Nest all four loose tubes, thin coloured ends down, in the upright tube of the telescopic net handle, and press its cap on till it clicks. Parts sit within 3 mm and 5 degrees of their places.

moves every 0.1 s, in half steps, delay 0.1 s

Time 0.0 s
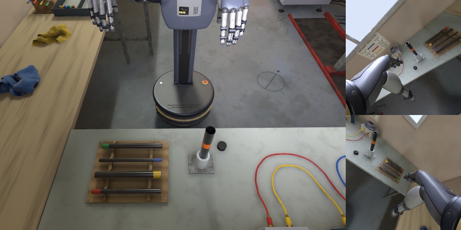C555 R450588412500600500501500400096t515488623i521606624m504606625r487607622l472604602e396583479 L539590395500600500499500600096t515512623i521394624m504394625r487393622l472396602e605576450

hold
R502500499
R508504499500500496500
R523508497501498487500
R535510496503498475500
R549512493505498465500
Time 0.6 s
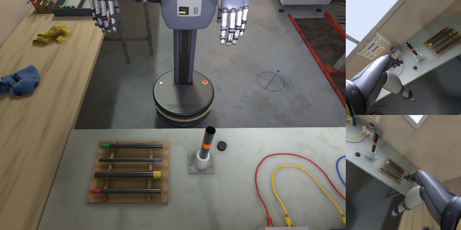C555 R453589411507600500502500400096t515488623i521606624m504606625r487607622l472604602e396585478 L539590395500600500499500600096t515512623i521394624m504394625r487393622l472396602e605576450

R560514494507498456500
R573512498513500447500
R581504501517502437500
R585494501522506428500
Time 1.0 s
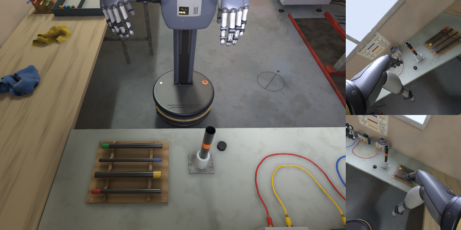C555 R467592411536593507504506400096t515488623i521606624m504606625r487607622l472604602e396588477 L538590395500600500499500600096t515512623i521394624m504394625r487393622l472396602e605576450

R582482505530508420500
R578468504539510412500
R565454501549514406500
R544442492559516402500
